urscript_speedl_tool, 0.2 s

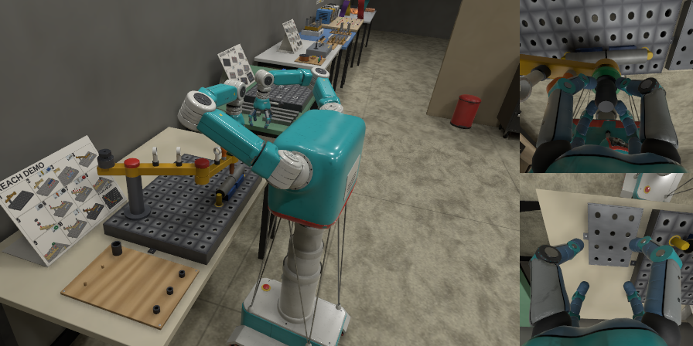R 53 689 1663, -1 100 0, -85 -1 -52, 80, tips 0 -47 123, 47 0 123, 0 47 123, -47 0 123. L -59 647 1340, 2 100 0, -40 1 92, 37, tips 0 25 123, 26 0 123, 0 -25 123, -25 0 123. Base. Camera 868, 4 50 86, 100 -7 0

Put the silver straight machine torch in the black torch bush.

speedl(in_tool([0.000, 0.000, 0.000, 0.00, 0.00, 0.00]), a=5) # right
rq_move(93) # right
set_thumb([0.000, 0.000, 0.000]) # right
set_index([0.000, 0.000, 0.000]) # right
set_middle([0.000, 0.000, 0.000]) # right
set_ring([0.000, 0.000, 0.000]) # right
speedl(in_tool([0.000, -0.001, -0.030, 0.00, 0.00, 0.00]), a=5) # left
rq_move(178) # left
set_thumb([0.000, 0.000, 0.000]) # left
set_index([-0.002, 0.000, 0.005]) # left
set_middle([0.000, 0.000, 0.000]) # left
set_ring([0.000, 0.000, 0.000]) # left
set_base([0.000, 0.000, 0.00])
